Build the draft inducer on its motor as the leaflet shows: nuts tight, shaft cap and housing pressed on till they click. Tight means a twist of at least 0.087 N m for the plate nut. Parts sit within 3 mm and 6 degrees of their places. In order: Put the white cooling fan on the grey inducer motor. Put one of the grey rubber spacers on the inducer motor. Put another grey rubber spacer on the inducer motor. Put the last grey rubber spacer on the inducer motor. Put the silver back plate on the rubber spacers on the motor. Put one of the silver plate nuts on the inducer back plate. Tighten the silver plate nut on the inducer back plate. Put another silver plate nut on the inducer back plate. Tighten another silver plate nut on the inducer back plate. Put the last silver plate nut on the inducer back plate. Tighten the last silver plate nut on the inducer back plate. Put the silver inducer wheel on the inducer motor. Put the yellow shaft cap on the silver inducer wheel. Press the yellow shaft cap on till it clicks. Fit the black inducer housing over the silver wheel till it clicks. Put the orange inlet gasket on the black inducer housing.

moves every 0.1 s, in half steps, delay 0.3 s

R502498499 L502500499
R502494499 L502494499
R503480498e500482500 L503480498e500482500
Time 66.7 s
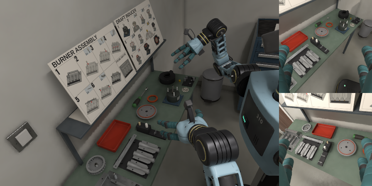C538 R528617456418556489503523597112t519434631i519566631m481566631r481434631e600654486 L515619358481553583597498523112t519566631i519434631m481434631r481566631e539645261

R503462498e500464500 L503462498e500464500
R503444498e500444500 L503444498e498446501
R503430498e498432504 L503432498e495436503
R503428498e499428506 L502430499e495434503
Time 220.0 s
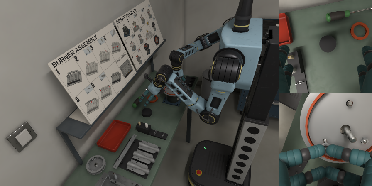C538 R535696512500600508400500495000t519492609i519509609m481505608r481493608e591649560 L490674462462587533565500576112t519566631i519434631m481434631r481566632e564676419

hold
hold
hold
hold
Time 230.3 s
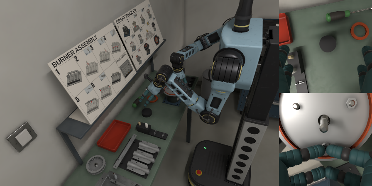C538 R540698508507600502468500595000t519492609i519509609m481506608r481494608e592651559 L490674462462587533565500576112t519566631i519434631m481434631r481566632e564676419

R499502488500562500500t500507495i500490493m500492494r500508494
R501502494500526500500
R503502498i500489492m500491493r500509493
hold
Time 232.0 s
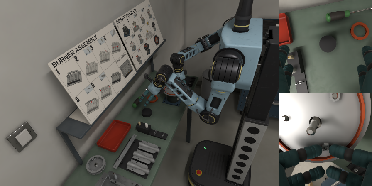C538 R540699508507600503460500592008t519488609i519512609m481509608r481491608e591648560 L490674462462587533565500576112t519566631i519434631m481434631r481566632e564676419

R479498508499354498500m500502500
R483498504499392498500t500499500
hold
R497500500500474500500
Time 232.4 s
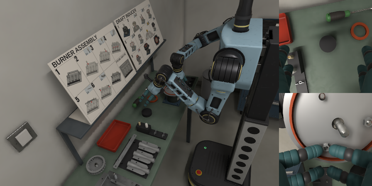C538 R537699511502600508405499532007t519489609i519512609m481510608r481490608e588642563 L490674462462587533565500576112t519566631i519434631m481434631r481566632e564676419

hold
Rr500500501
hold
Rt500505500i500495500m500496500r500504500
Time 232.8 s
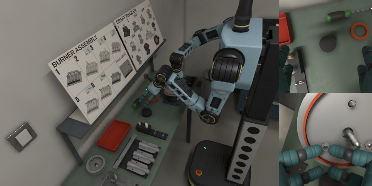C538 R536699512500600508400500495007t519488609i519512609m481511609r481489608e587640564 L490674462462587533565500576112t519566631i519434631m481434631r481566632e564676419

R503498498500504500500r500505500
R504498499500514500500t500505500i500495500m500496500r500505500
R510500498500550500500t500499500i500501500m500496500r500505500
R518502497500590500500t500502498i500496497m500497498r500503498
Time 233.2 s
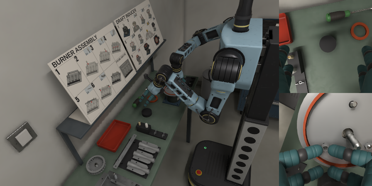C538 R535699512500600508400500495002t519491609i519509609m481509609r481491609e587640564 L490674462462587533565500576112t519566631i519434631m481434631r481566632e564676419

R521502492500624500500t500503497i500495496m500496497r500504496
R524502488500644500500t500505498i500493496m500495496r500504496
R523500484502652499500r500505496e516538481
R521500481502654499500t500505497i500492495m500495496r500505496e515538480
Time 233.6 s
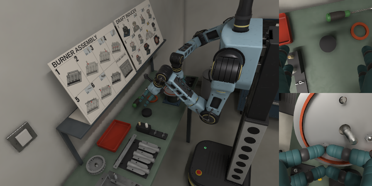C538 R537699511502600507405500532001t519492609i519509609m481507608r481494609e588643563 L490674462462587533565500576112t519566631i519434631m481434631r481566632e564676419

R516502477502654499500m500494496e516538477
R510502476500656500500t500505496i500490493r500506495e518542473
R504502475500656500500t500506496m500493495r500507495e518542470
R500502476500648500500
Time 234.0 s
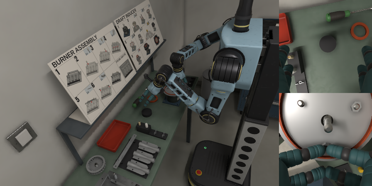C538 R540699509507600503458500591000t519492609i519509609m481506608r481494608e591649560 L490674462462587533565500576112t519566631i519434631m481434631r481566632e564676419

R499502481500608500500t500507495i500489492m500492494r500508494
R500502490500564500500
Rt500508494i500488491m500491493r500509493
R503502498
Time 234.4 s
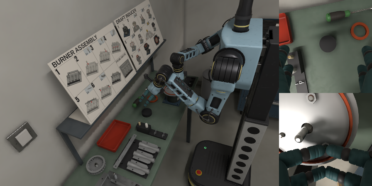C538 R540699505507600497535500594000t519492609i519509609m481506608r481495608e594655555 L490674462462587533565500576112t519566631i519434631m481434631r481566632e564676419

hold
hold
R504502499500494500500t500506496i500490493m500493495r500507495
R506502501502484499500t500502499i500497498m500498499r500502499
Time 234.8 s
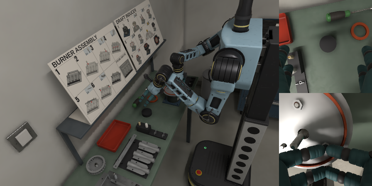C538 R540699504507600496546500589000t519492609i519509609m481505607r481495608e594656555 L490674462462587533565500576112t519566631i519434631m481434631r481566632e564676419

R507502507502448499500t500499500i500501500m500501500r500499500
R508502514502410499500t500496500i500504500m500503500r500497500
R505502518500376500500m500503499r500497499
R502502523499356498500e482456530
R494500523499348498500t500499500e479454529
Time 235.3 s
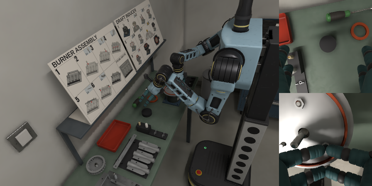C538 R540699505507600498534500594001t519492609i519509609m481507608r481493609e594655556 L490674462462587533565500576112t519566631i519434631m481434631r481566632e564676419

R490500524499346498500e478452528
R487498519500346500500
R483498517500346500500i500499500m500501501r500499501
R481498511500346500500m500502501r500498501
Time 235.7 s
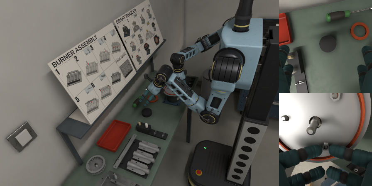C538 R540699509507600503460500592008t519488609i519512609m481509607r481491608e591648560 L490674462462587533565500576112t519566631i519434631m481434631r481566632e564676419

R479498508500354500500
R483498504500392500500
hold
R497498500500474500500
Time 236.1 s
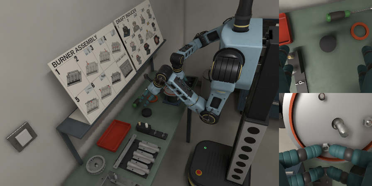C538 R537699511502600507405500532007t519488609i519512609m481510608r481490608e588642563 L490674462462587533565500576112t519566631i519434631m481434631r481566632e564676419

Rm500501501
hold
hold
R503500498500504500500t500505500i500495500m500496501r500504501
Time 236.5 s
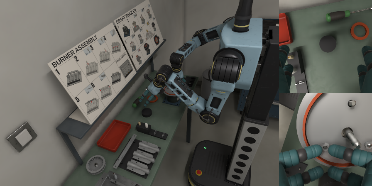C538 R535699512499600508400500495007t519488609i519511609m481511608r481489608e587640564 L490674462462587533565500576112t519566631i519434631m481434631r481566632e564676419

R504500499500514500500m500495500
R510500498500550500500t500505500i500495500r500504500e502506496
R517500496500590500500t500501500i500499500r500503500e507516493
R521502492500624500500t500502498i500496497m500497497r500503497e512526489
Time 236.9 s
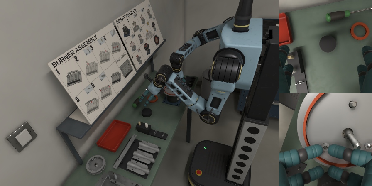C538 R536699512499600508400500497002t519491609i519509609m481509609r481491609e587641564 L490674462462587533565500576112t519566631i519434631m481434631r481566632e564676419

R524502488502644499500t500503497i500495496m500496497r500504497e516538484
R523502484502652499500t500505497i500493495m500495496r500505496e516540481
R520502479502654499500t500505497m500495496r500505496
R516502477500656500500i500492495m500494496r500506496
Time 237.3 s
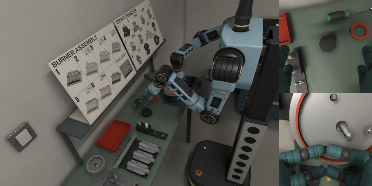C538 R538699511504600506413500549001t519492609i519509609m481507608r481494608e589644562 L490674462462587533565500576112t519566631i519434631m481434631r481566632e564676419

R512502475500656500500t500505496i500491494
R506502474500656500500
R502502474502648499500t500506496i500490493m500493495r500507495e515540470
R499502481500610500500
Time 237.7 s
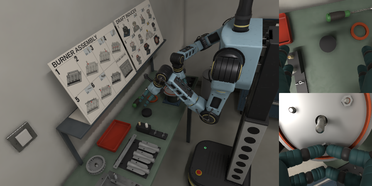C538 R540699508507600501478500598000t519492609i519509609m481506608r481494608e592650559 L490674462462587533565500576112t519566631i519434631m481434631r481566632e564676419

hold
R501502494500528500500t500507495i500489492m500492494r500508494
R503502498
Rt500508494i500488491m500491493r500509493
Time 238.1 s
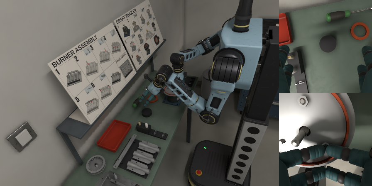C538 R540699505507600497542500591000t519492609i519509609m481506607r481494608e594656555 L490674462462587533565500576112t519566631i519434631m481434631r481566632e564676419

hold
Rt500506496i500490494m500493495r500507495
R504502499500496500500t500502499i500497498m500498499r500502499
R506502501500486500500t500499500i500501500m500501500r500499500
R507502507500450500500t500496500i500504500m500503500r500497500
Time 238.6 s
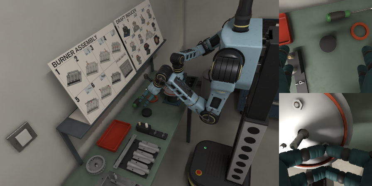C538 R540699504507600496546500589000t519492609i519509609m481505607r481495608e594656555 L490674462462587533565500576112t519566631i519434631m481434631r481566632e564676419

R506502513502410499500m500503499r500497499
R504502519502376499500
R499500523502358499500t500499500i500501500m500502500r500498500
R496498525499350498500e479454529
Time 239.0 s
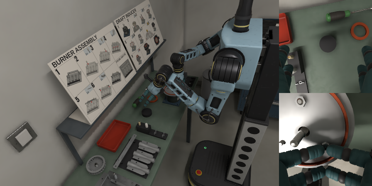C538 R541699505507600498527500596005t519489609i519511609m481508608r481492608e594655556 L490674462462587533565500576112t519566631i519434631m481434631r481566632e564676419

R492498523499346498500i500499500e481452528
R488498521499346498500e478452525
R484498516500346500500m500501501r500499501
R479498512500346500500
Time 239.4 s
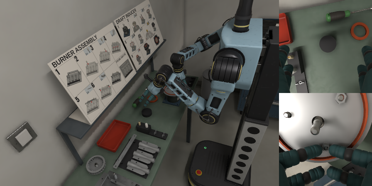C538 R540699509507600504451500587008t519488609i519512609m481510608r481490608e591648560 L490674462462587533565500576112t519566631i519434631m481434631r481566632e564676419

R479498508500352500500m500501501r500499501
R483500504502392499500
R491500501500438500500
hold
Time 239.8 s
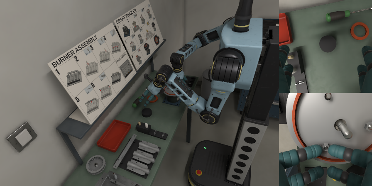C538 R537699511501600508403500522007t519488609i519511609m481510608r481490609e588642563 L490674462462587533565500576112t519566631i519434631m481434631r481566632e564676419

R500498497500492500500
hold
hold
R502500499500504500500t500505500i500495500m500495500r500505500
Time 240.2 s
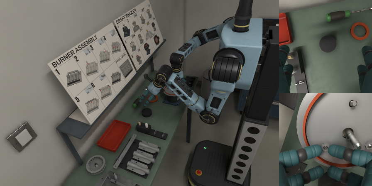C538 R535699512499600508400500495007t519488609i519511609m481511609r481489609e587640564 L490674462462587533565500576112t519566631i519434631m481434631r481566632e564676419

R504500499500514500500
R510500498500550500500t500505500i500495500
R518500497500590500500t500501499i500498499m500499499r500501499e510520493
R521502492500624500500t500502498i500496497m500497497r500503497e513528491
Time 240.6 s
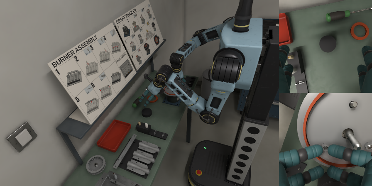C538 R535699512500600508400500497002t519491609i519509609m481508609r481492609e587640564 L490674462462587533565500576112t519566631i519434631m481434631r481566632e564676419

R524502488500644500500t500502497i500495496e515532487
R523502484500652500500t500504498i500493496m500495497r500506497
R520502479500654500500t500505498i500493496m500494497r500506497
R516500477500656500500t500505497i500493495r500506496
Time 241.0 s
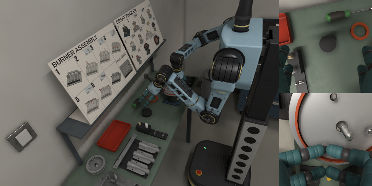C538 R538699511504600507413500549001t519492609i519508609m481506608r481494608e589644562 L490674462462587533565500576112t519566631i519434631m481434631r481566632e564676419

R510502473502656499500i500492495m500494496
R506502474502656499500t500506496i500491494m500493495r500507495e515542470
R502502474502648499500
R499502481500608500500t500506495i500490493m500492494r500508494
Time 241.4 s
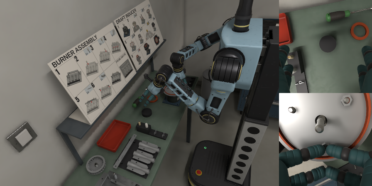C538 R541699508507600501479500598000t519492609i519508609m481506608r481494608e592651559 L490674462462587533565500576112t519566631i519434631m481434631r481566632e564676419

R499502488500562500500
R501502494500526500500t500507495i500489492m500491493r500509493
R503502498t500508494i500488491
Rm500490492r500510492
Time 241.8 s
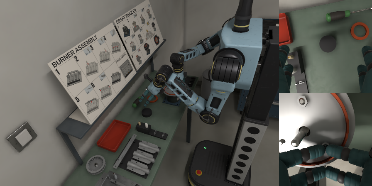C538 R540699505507600497542500591000t519492609i519508609m481505608r481495608e594656555 L490674462462587533565500576112t519566631i519434631m481434631r481566632e564676419

hold
Rt500506495i500490493m500493494r500507494
R504502499500494500500t500502499i500497498m500498498r500503498
R506502501500484500500t500499500i500501500m500501500r500499500
R506502505500450500500t500497500i500504500m500503500r500497500
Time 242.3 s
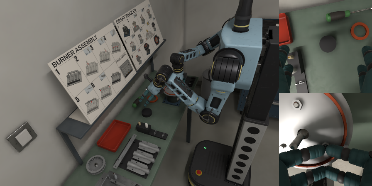C538 R540699504507600496546500589000t519492609i519508609m481505608r481495608e594656555 L490674462462587533565500576112t519566631i519434631m481434631r481566632e564676419

R506502513500410500500t500496500m500503500r500497500
R504502519500376500500
R500500524500356500500t500499500e479456529
R496500525502350499500e479452529
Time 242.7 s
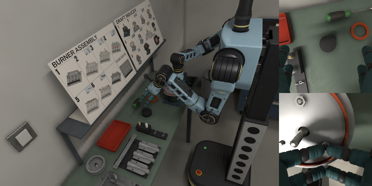C538 R541699505507600498527500596005t519490609i519511609m481508608r481492608e594655556 L490674462462587533565500576112t519566631i519434631m481434631r481566632e564676419

R492498523502346499500e478452528
R487498519502346499500e479456522
R483498517499346498500i500499500m500502500r500498500e479458519
R479498512499346498500
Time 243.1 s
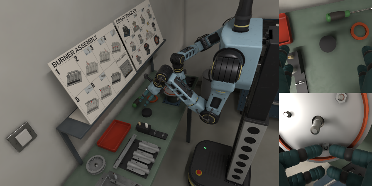C538 R540699509506600504451499587008t519489609i519512609m481509608r481491608e591648560 L490674462462587533565500576112t519566631i519434631m481434631r481566632e564676419

R479498508499354498500
R485498503500392500500
R493498500500436500500r500499500
hold
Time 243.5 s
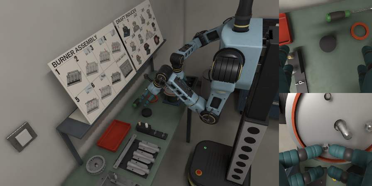C538 R537699511502600508403500522007t519489609i519512609m481511608r481490609e588642563 L490674462462587533565500576112t519566631i519434631m481434631r481566632e564676419

hold
hold
hold
R502500499500506500500t500505500i500495500m500496500r500505500
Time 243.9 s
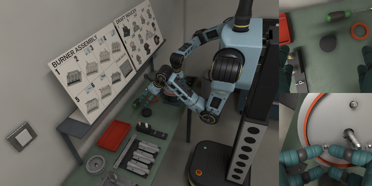C538 R536699512500600508400500494007t519489609i519511609m481511609r481489609e587640564 L490674462462587533565500576112t519566631i519434631m481434631r481566632e564676419

R503500500500516500500
R509500499500550500500t500505500i500499500m500496500
R517500496500590500500t500499500i500501500m500496501r500504501
R521502492500624500500t500501499i500497498m500498499r500502499e512528489
R522502490500644500500t500504496i500492495m500495495r500505495
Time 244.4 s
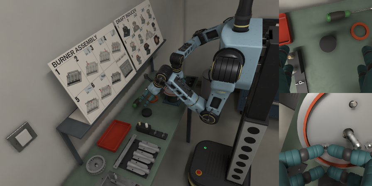C538 R536699512500600508400500499001t519492609i519509609m481508609r481492609e587640564 L490674462462587533565500576112t519566631i519434631m481434631r481566632e564676419

R520502483500650500500t500508495i500488492m500490491r500510491
R518502480502654499500t500509494i500487491r500510491
R514502478502656499500r500509493
R510502476502656499500e518542473
